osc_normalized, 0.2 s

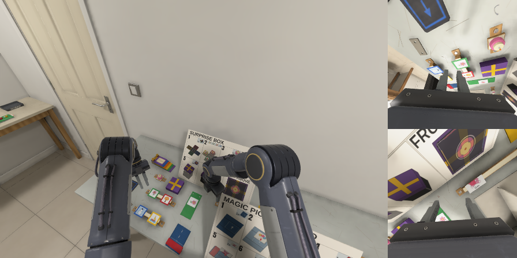R 507 4 75, 6 -7 -100, -73 -69 0, 65. L 484 364 82, -37 -38 -85, 72 -70 0, 20. Base. Camera 60 18 818, 78 15 -61, 19 -98 0

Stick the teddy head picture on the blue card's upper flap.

[-0.014, -0.344, 0.002, 0.033, 0.023, -0.395, -0.14, 0.000, 0.000, 0.000, 0.000, 0.000, 0.000, 0.63, 0.000, 0.000, 0.000]
